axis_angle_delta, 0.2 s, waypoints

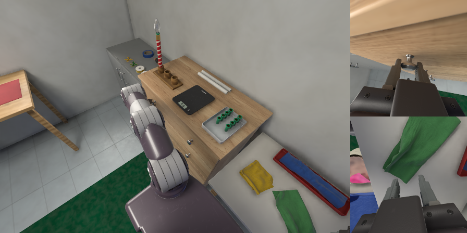R 411 -318 141, 5 -2 -100, 98 17 5, 45. L 302 734 53, 69 37 -63, 0 -86 -50, 34. Base. Head 52 52. Camera -13 61 826, 38 48 -79, 79 -62 0

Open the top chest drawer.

right position: 0.0 0.0 0.0; rotation: 1.00 0.01 0.01 0.1
left position: 0.1 0.0 0.0; gripper: 0.0
base: 0.0 0.0 0.0
head: -0.1 0.0
